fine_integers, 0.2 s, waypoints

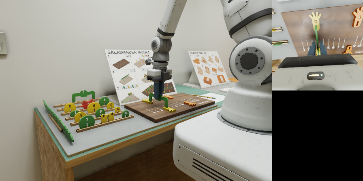R 451 -50 78, 1 0 -100, -2 -100 0, 14. Base. Camera -97 521 293, 76 -61 -24, -62 -78 2
45140,-4955,7848,-31409,264,-90,1426,0,0,0

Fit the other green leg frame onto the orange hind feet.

45173,-4884,9470,-31409,195,-93,1425,24,0,1
